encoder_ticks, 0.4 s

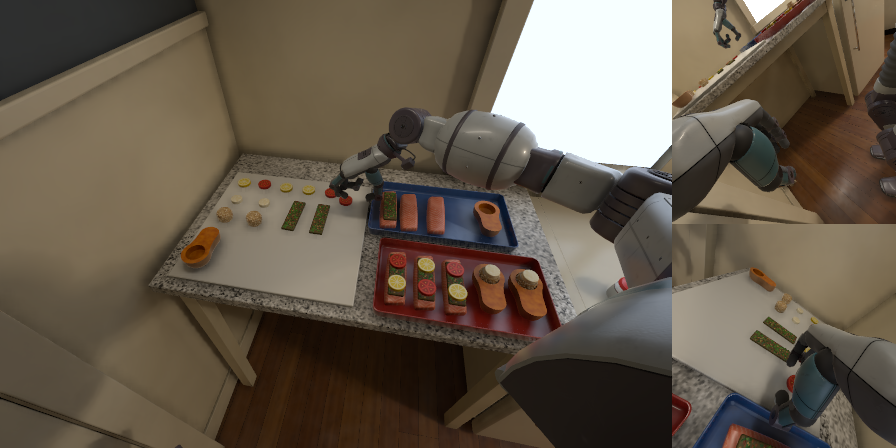R joints 57 62 -54 92 92 -58 -38, 676 -361 973, 0 -1 -100, 56 83 -1, 29, tips 24 24 134, 24 93 135, 8 54 92. L joints -29 29 8 130 60 -65 -55, 271 244 786, 5 -6 -100, -49 87 -8, 35, tips 22 -30 153, 30 -85 155, 6 -86 154. Torso joints 560. Base. Head -25 46. Camera 113 -34 1542, 63 -29 -72, -42 -91 0
2693,2749,1436,3096,3100,1389,1618,29,24,24,134,24,93,135,8,54,92,1723,2373,2142,3524,2735,1311,1417,35,22,-30,153,30,-85,155,6,-86,154,560,0,0,2048,1765,2572

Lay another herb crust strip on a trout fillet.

2724,2665,1400,3109,3008,1397,1726,29,24,24,134,24,93,135,8,54,92,1723,2373,2142,3523,2736,1311,1416,35,22,-30,153,31,-86,154,6,-86,154,561,0,0,2048,1766,2572
